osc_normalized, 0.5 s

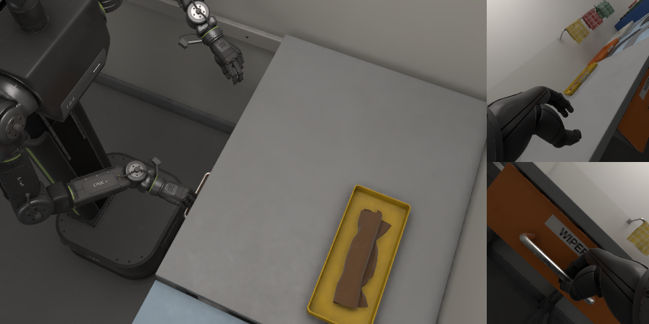R 400 -30 732, 50 4 -86, 86 8 50, 0, tips 13 36 103, 19 42 104, 4 36 101, -8 36 47, -19 35 42. L 389 286 968, 40 -19 -90, -81 38 -44, 30, tips 13 -18 104, 20 -61 105, 5 -61 105, -8 -34 55, -18 -32 50. Base. Camera 806 -530 2172, -20 42 -88, 91 42 -1

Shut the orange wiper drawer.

[0.019, -0.002, 0.001, 0.000, 0.000, 0.000, 1.00, -0.012, 0.004, 0.003, 0.000, 0.000, 0.000, 0.000, 0.000, 0.000, 0.000, 0.000, 0.000, 0.000, 0.000, 0.000, -0.004, 0.002, 0.001, 0.000, 0.000, 0.000, 0.26, 0.000, 0.000, 0.000, 0.000, 0.000, 0.000, 0.000, 0.000, 0.000, 0.000, 0.000, 0.000, 0.000, 0.000, 0.000, 0.000, 0.000, 0.000]
